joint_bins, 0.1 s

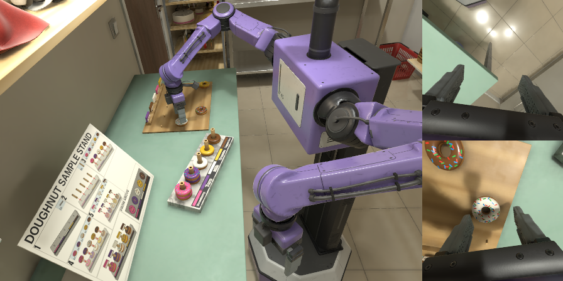R joints 122 56 44 105 -54 -80 51, 492 -298 64, 0 1 -100, -19 98 1, 70. L joints 31 125 146 127 89 89 -172, 334 439 171, 0 0 -100, -34 94 0, 94. Torso joints 778. Base. Camera 472 741 780, -7 -76 -65, -98 18 -10

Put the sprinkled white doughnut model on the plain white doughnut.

128 128 127 128 127 129 127 190 128 128 128 128 128 128 128 255 128 128 128 128
